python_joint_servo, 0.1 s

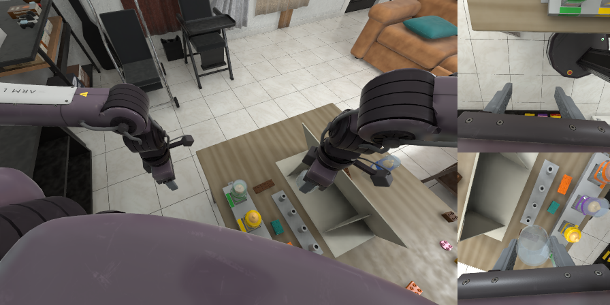R joints 128 41 -121 132 -68 17 110, 357 -148 284, 1 -1 -100, -92 38 -1, 53. L joints 122 70 -132 141 -74 -3 -80, 302 256 210, 0 -1 -100, -83 -56 0, 72. Torso joints 782. Base. Head 14 57. Camera 122 18 719, 52 13 -84, 25 -97 0
right.servo_j([2.242, 0.708, -2.119, 2.307, -1.184, 0.305, 1.913])
right.gripper.move(0.053)
left.servo_j([2.128, 1.225, -2.309, 2.453, -1.293, -0.045, -1.390])
left.gripper.move(0.072)
torso.move(0.782)
base.move(0.000, 0.000, 0.000)
head.move(0.249, 1.001)

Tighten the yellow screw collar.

right.servo_j([2.143, 0.570, -2.055, 2.360, -1.129, 0.223, 2.116])
right.gripper.move(0.051)
left.servo_j([2.094, 1.330, -2.324, 2.439, -1.324, -0.106, -1.434])
